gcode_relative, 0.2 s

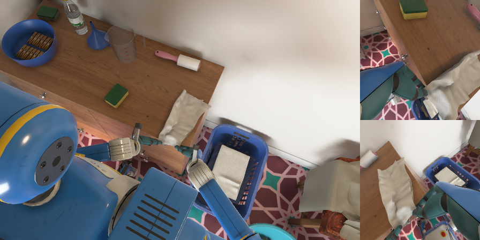R 344 -162 843, 16 87 -47, 53 -48 -70, 0, tips 15 39 126, 16 53 126, 6 45 63. L 333 -68 825, 44 -71 -55, -17 -66 73, 0, tips 15 -38 125, 16 -52 126, 6 -45 63. Base. Camera 104 -253 1791, 34 14 -93, 41 -91 2

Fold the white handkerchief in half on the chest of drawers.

T2 G91 G1 X-0.3 Y7.2 Z2.3 A-1.1 B0.8 C-0.1 S0.0
